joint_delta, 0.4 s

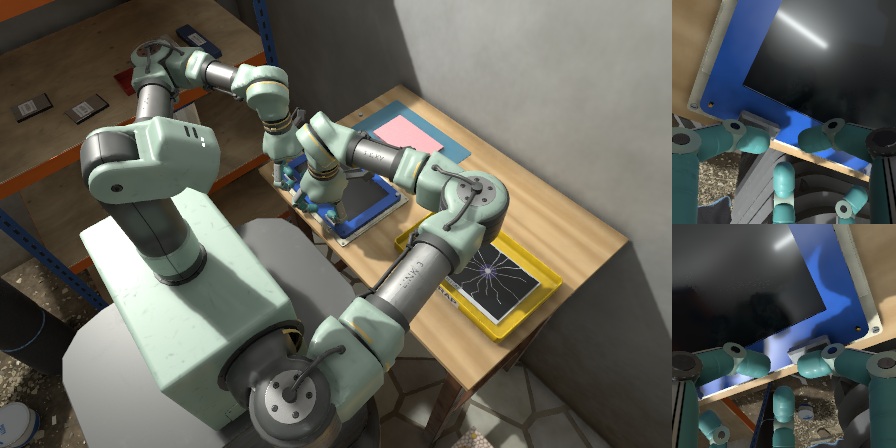R joints 92 -5 -90 107 -121 98 52, 330 151 857, 0 14 -99, -86 -50 -7, 25, tips 0 -21 132, 18 10 132, -18 10 132. L joints 86 68 -82 138 -118 104 8, 330 263 858, 0 -15 -99, 87 -49 7, 26, tips 0 21 132, 18 -11 132, -18 -11 133. Torso joints 257. Base. Camera 32 -373 1644, 30 49 -82, 79 -61 -8

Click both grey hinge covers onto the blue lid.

R499501499501499499500500t500500500i500500500m500500500 L497499497499495499500501t500501500i500500500m500499500 B500500500
